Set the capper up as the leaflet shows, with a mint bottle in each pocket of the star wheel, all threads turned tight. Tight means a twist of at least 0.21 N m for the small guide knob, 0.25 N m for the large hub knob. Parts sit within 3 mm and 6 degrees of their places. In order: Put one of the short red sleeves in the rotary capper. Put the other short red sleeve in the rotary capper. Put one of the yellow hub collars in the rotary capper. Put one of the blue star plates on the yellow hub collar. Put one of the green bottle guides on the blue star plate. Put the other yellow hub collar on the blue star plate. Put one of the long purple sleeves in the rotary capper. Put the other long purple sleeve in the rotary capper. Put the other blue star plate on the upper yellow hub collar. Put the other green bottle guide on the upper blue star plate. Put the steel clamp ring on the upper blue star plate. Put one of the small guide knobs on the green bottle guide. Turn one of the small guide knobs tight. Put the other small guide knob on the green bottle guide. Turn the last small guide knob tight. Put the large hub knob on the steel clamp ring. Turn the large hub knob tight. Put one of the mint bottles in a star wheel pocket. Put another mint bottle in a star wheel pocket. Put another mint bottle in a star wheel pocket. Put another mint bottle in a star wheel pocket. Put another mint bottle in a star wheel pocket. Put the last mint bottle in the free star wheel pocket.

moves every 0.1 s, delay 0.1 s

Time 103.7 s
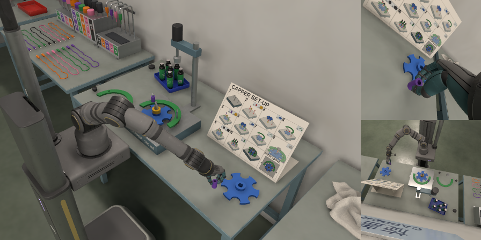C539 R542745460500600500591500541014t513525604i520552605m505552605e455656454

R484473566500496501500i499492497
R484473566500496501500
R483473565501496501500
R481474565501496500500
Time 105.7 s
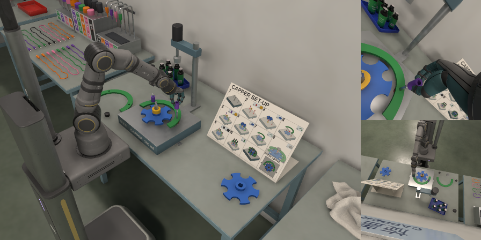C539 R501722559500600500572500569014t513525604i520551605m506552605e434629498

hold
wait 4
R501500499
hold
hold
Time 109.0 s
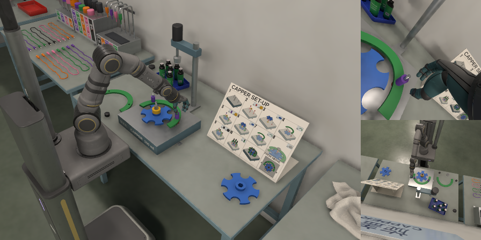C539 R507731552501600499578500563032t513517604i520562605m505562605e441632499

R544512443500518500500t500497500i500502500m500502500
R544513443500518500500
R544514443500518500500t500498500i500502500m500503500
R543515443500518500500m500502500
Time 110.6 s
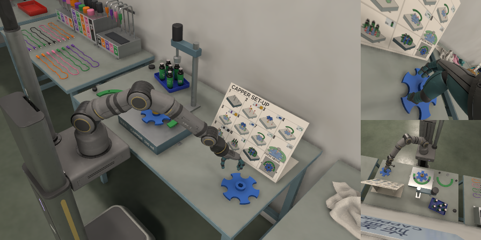C539 R563751478500600500600500497053t513506604i520572605m506572605e472661482

R523514470
hold
R505503494500501499500
hold
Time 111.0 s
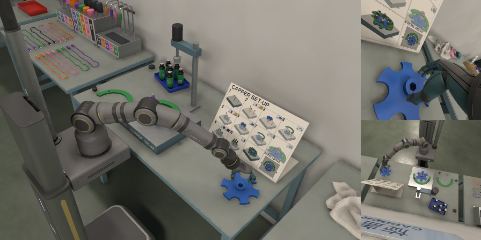C539 R572756467499600500599501490057t513504604i520574605m506574605e476675479

hold
hold
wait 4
R499505501
R497510500t500502500i500499500
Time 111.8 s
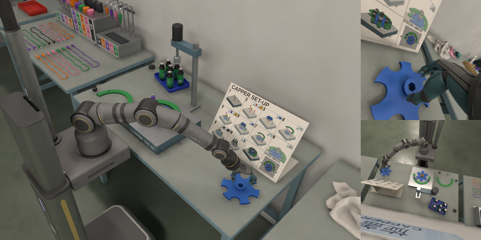C539 R573756466500600500599500489057t513504604i520574605m506574605e476675479

R497516500t500506500i500497500m500498500
R498517499t500503500
R499514500t500506500i500494500m500495500
R500510500t500505500i500494500m500495500
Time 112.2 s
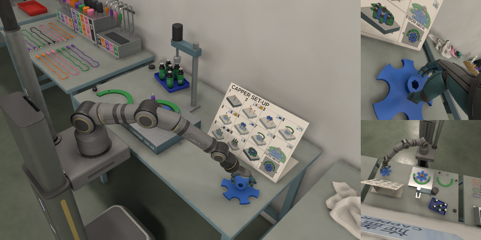C539 R572760466500600500599500489052t513508604i520572605m506573605e477677478

Rt500505500i500494500m500495500
Rt500504500i500495500m500495500
Rt500504500i500495500m500495500
Rt500499500i500501500m500495500
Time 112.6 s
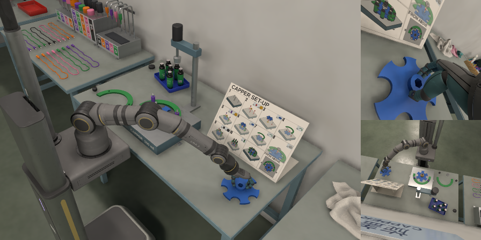C539 R572762466500600500599500489041t513513604i520565605m506567605e477679478

Rt500501500i500499500m500499500
Rt501513498i499494499m500495499
Rt502525494i499488498m499490497
Rt502530491i498486497m499487495
R500493501500501500500t502528492i498486497m499486496
R499482502t502529491i498484496m500485495
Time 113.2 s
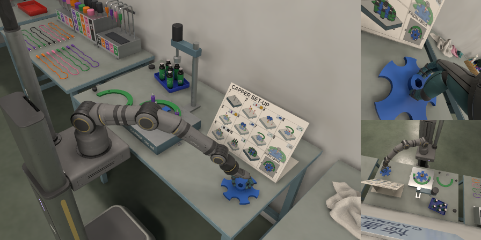C539 R572762466500600500599500489036t513515604i520563605m505564605e477679478

R495467508
R489454517500501500500
R481449527500502500500
R475449536
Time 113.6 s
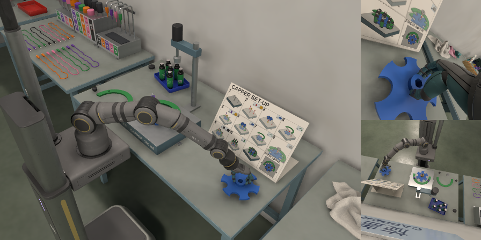C539 R571754468500600500599500488036t513515604i520563605m505564605e475671480

R471453542
R468457546
R466462549
R464465550
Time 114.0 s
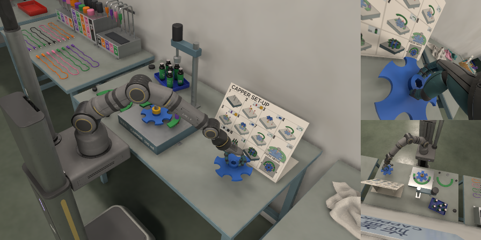C539 R562739480500600500599500487036t513515604i520563605m505564605e467653489

R463468551
R462470551
R460472552
R459474552
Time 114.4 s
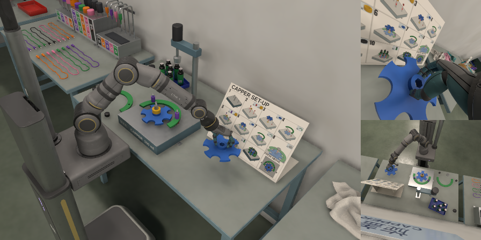C539 R550728497501600500599499487036t513515604i520563605m505564605e456642500

R458476552500499501500
R457478551
R455481550
R453483549499499500500
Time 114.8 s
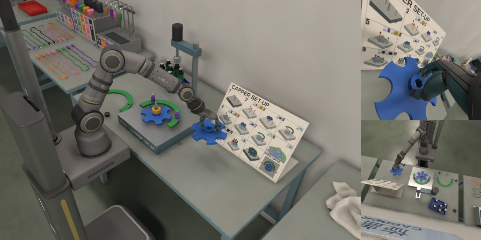C539 R536720513500600500599500487036t513515604i520563605m505564605e442634508

R451486548499498500500
R450489547
R449492546500498501500
R448495545500498501500
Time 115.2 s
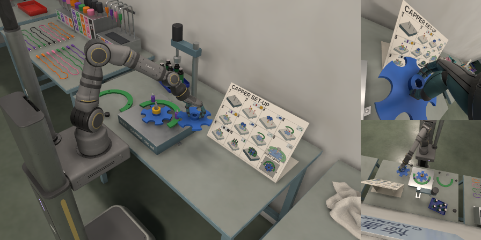C539 R520715529501600500599499489036t513515604i520563605m505564605e428630509

R447497545500497501500
R447498545500497500500
R447499545500496500500
R447500544500496500500
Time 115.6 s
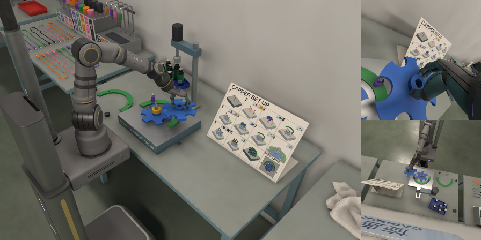C539 R502714544500600500600500492036t513515604i520563605m505564605e421628504

R447502544500495501500
R448505543500495501500
R453508539500495501500
R462512531
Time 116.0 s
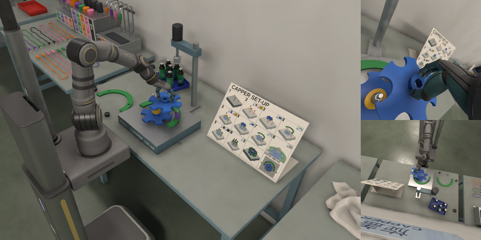C539 R485714558500600500600500497036t513515604i520563605m505564605e418627502

R475512521
R487509511
hold
hold
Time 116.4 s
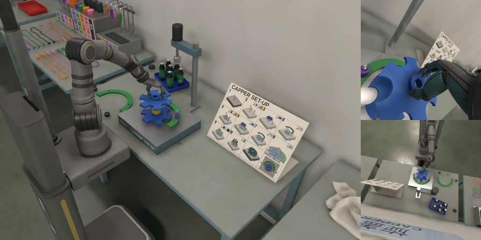C539 R474718566500600499600500500036t513515604i520563605m505564605e416628507

hold
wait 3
R502499499
hold
hold
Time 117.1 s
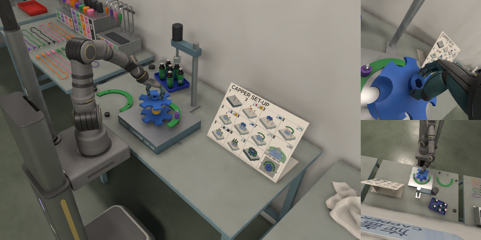C539 R474719567500600500600500500036t513515604i520563605m505564605e416628507

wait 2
R501504501501499500500
R502509502501498500500
R502515501
R502519501501499501500
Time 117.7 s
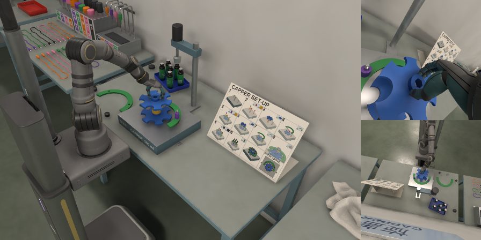C539 R474719567500600500600500500036t513515604i520563605m505564605e416628508

R501520500
R501519500
R501518500
R501518499t501523494i499488498m500489497
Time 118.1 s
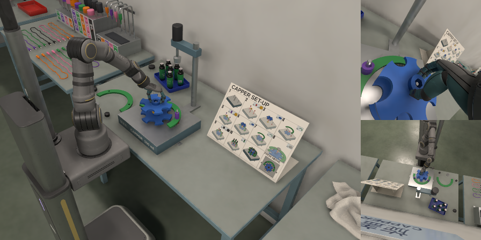C539 R475726567499600501600501501036t513515604i520563605m505564605e415630513

R501514499t500508499i500496500m500496500
R501509499t500499500i500501500m500501500
Rt500499500i500501500
Rt500499500i499502500m500502500
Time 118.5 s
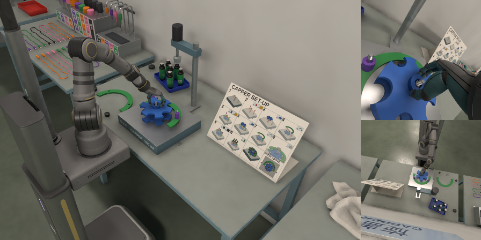C539 R475731567499600501600501501037t512514604i521564605m505565605e414631517

Rt500498500i500502500m500502500
Rt500494500i500506500m500506500
Rt500493500i500507500m500506500
Rt500496500i500504500m500503500
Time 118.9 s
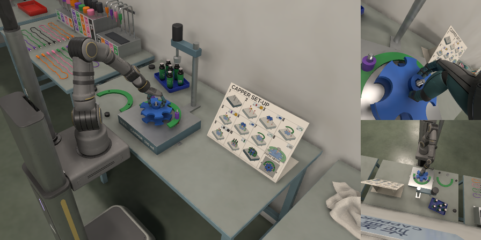C539 R475731567499600501600501501044t512511604i520567605m505568605e414631517

hold
R500496500
R500489500t501501500
R500483500
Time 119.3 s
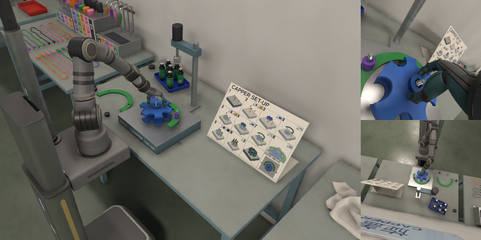C539 R475731567499600501600501501052t512507604i520571605m505572605e414631517

R501479500
R501482500
hold
R501495500
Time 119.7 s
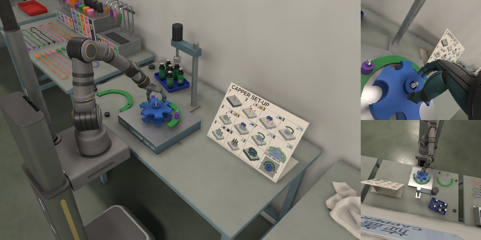C539 R475725567499600501600501501051t513508604i520571605m505571605e415629512

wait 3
Rt500499500i500501500m500499500
Rt500496501i498505501m499491498
Rt500489500i496512500m499473482
Rt500485499i495515499m500468467
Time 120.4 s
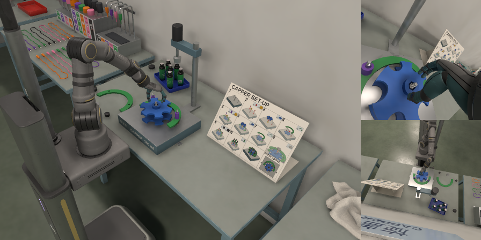C539 R475724567499600501600501501052t513506605i520573606m505569605e415629511

Rt500486498i495512498m500478463
Ri496506498m501491476
hold
Rt500499500m500499496
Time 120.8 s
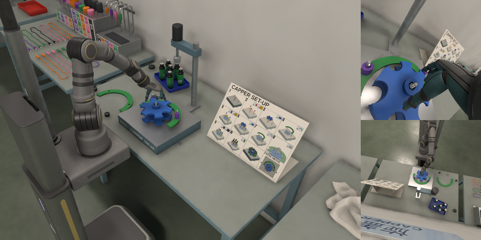C539 R475724567499600501600501501060t513490603i514589604m505537566e415629511

Rm500500498
hold
R498500506500498500500t500502501i500502500
R495499516500495500500
R489502531500491500500i500498500
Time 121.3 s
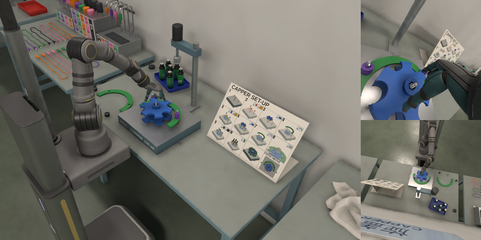C539 R475724567499600501600501502060t513490603i513587605m505536563e415629511

R485506545500487500500t500502501i500499501
R480511555500484500500i500496501
R478515559500483500500t500506502i500493502m500500499
R476517560500483500500t500502500i500497500m501500500
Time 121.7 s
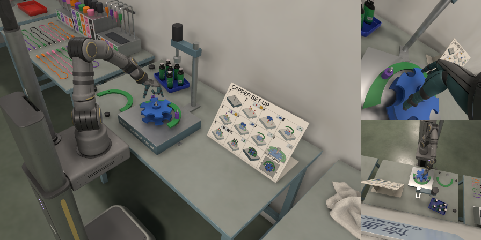C539 R471725577499600501599501512057t513492604i513586605m505537563e414632518

R475519560500484500500t500503501i500498501m501500500
R473520558501485500500t500509502i500491501m500500499
R471522555501485500500t500501500i500499499m499500500
R470522550501485500500t500501498i500500496
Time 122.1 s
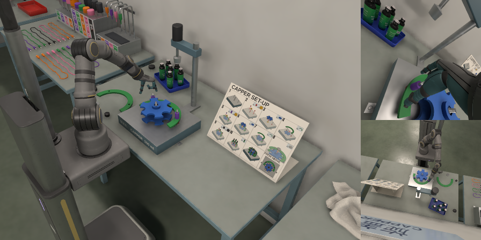C539 R461732600499600500595501532048t513497605i513579606m506537562e412639530

R469523544501486500500i500501494
R468522538500486500500t500501496i500498493
R467522533500487500500t500504494i500497494
R466522531500487500500t500504494i500496494
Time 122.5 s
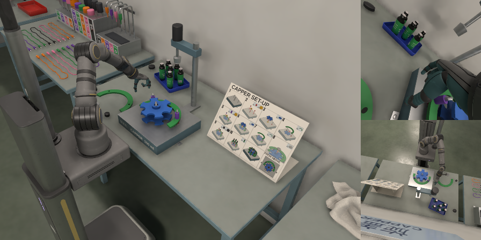C539 R452738614500600500589500545045t513499604i513577602m505536562e410647539

R466522529501488500500t500504494
R465523529501488500500t500505493i500496494
R465523529501488500500t500505494
R464523530500488500500t500504495i500496497
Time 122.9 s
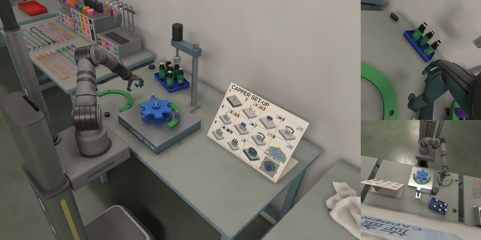C539 R439747625500600500581500559036t513505596i513571594m505536562e407655544

R464523530500488500500t500504497
R467523529500489500500t500502500
R472524525501491501500t500507499i501493499m500500499
R480519518501493501500t500503499i500498500m501500500
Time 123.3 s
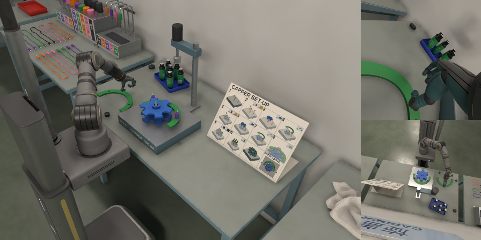C539 R427755635501600499572500569029t513510591i513567591m505536562e405664550

R489512510t500506499i500495500m500500499
Rt500499500i500502501m500500501
Rt500499500
hold
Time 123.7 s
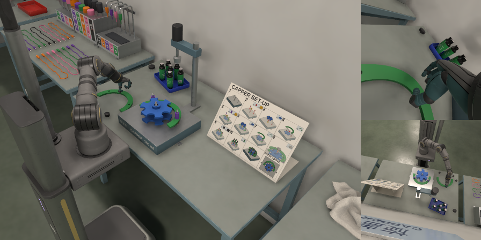C539 R422760640500600500568500574022t513515590i514563591m505536562e404671552

R501499499
R501500499
R502504500
R503509501
R504514501
